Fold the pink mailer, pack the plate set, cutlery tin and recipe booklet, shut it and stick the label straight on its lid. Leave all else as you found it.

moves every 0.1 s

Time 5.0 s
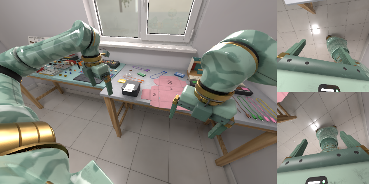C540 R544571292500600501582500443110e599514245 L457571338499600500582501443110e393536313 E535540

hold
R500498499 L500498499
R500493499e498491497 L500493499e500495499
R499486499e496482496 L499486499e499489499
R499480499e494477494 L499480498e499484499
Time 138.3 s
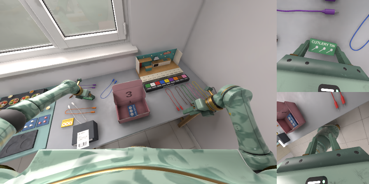C554 R571624302463592508593537501040e606602233 L397664351503597525599501483084e389579273 E500554

L501483495
L499473494500500499500
L499472493
L500483496
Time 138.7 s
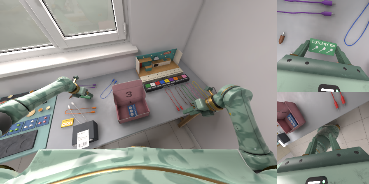C554 R571624302463592508593537501040e606602233 L397654349504597526599500484084e383575270 E500554

L500494499
hold
hold
L510482489e489488493
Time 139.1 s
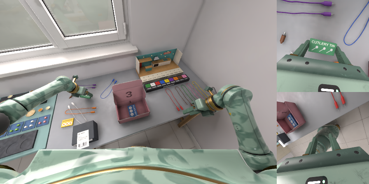C554 R571624302463592508593537501040e606602233 L398654348504597525599500484084e383574269 E500554

L521465479e480479486
L529463471500499500500
L534473467499498500500
L538484464499496499500
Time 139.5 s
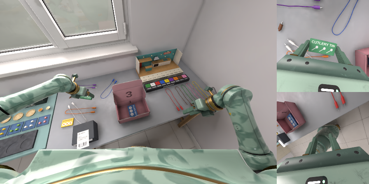C554 R571624302463592508593537501040e606602233 L410640337503596526599501486084e375566263 E500554

L541492461499494499500
L543495459499493500500
L544496459499492500500
L544496459499492500500
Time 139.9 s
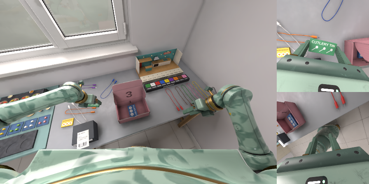C554 R571624302463592508593537501040e606602233 L428638320500597526600500497084e374567260 E500554

L543497460499493500500
L543497462499493500500
L544497465499493499500
L546497473500493499500
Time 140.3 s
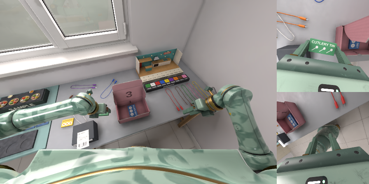C554 R571624302463592508593537501040e606602233 L447636305498597526600500507084e380575263 E500554

L547499481500493500500
L550500491499493500500
L552501501499493500500
L553502509500493500500
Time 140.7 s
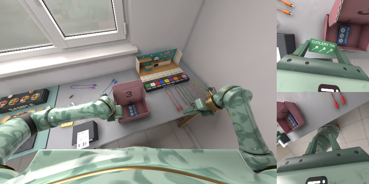C554 R571624302463592508593537501040e606602233 L468637303495597525598500517084e397587274 E500554

L554503514500493500500
L552504517500493499500
L546505520500493499500
L530512525
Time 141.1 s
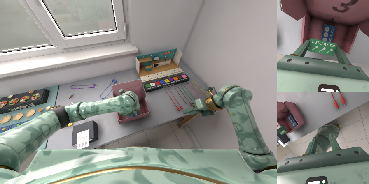C554 R571624302463592508593537501040e606602233 L488639311493597524596501527084e420593284 E500554

L513519529500498499500
L500526529
L494530525501499499500
L494533516
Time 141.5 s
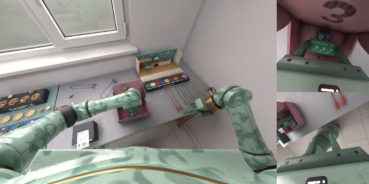C554 R571624302463592508593537501040e606602233 L489649321492597524596500529084e426594284 E500554

L496532508e501504496
L498525503
L498516501
L499507499
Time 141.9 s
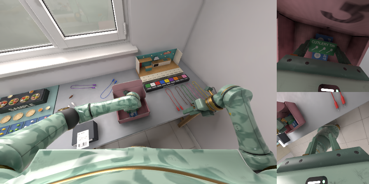C554 R571624302463592508593537501040e606602233 L488660323493597525596500529084e427595283 E500554

L499502499500500500515
L499500499
L499498500
hold
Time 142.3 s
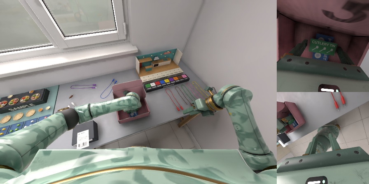C554 R571624302463592508593537501040e606602233 L488659323493597525596500529099e426595283 E500554

hold
hold
L501485498
L501470494
